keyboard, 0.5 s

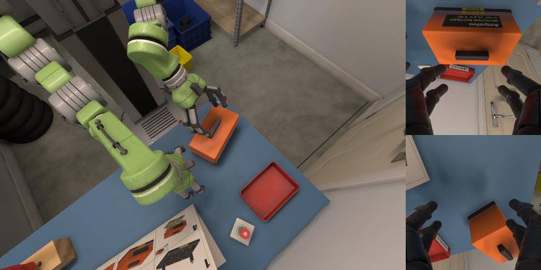R -88 571 104, 10 97 21, -46 -14 88, 112, tips 18 -64 146, 18 64 146, -18 64 146, -18 -64 146. L -10 505 250, 50 82 -28, 49 -1 87, 86, tips 18 51 147, 18 -51 147, -18 -51 147, -18 51 147. Base. Camera 675, -6 93 36, 100 7 0

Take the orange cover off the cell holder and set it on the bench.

R> d15 f37 w9 k2 q28 l7
